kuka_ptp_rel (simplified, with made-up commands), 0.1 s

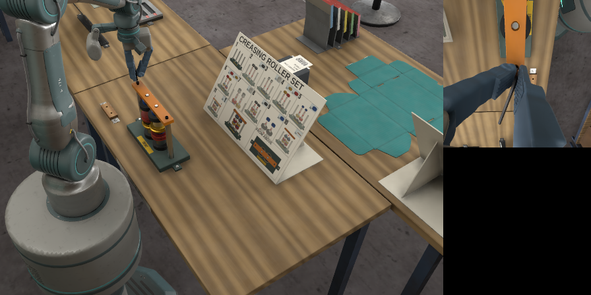R joints -26 3 122 -1 58 -35, 378 163 218, -3 -3 -100, -88 48 1, 4. Torso joints 158. Base. Camera -264 -873 1111, 49 50 -71, 71 -70 0

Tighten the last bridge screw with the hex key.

PTP_REL {A1 -0.02, A2 -0.18, A3 0.23, A4 -0.11, A5 -0.25, A6 -11.83}
GRIP(0.0)
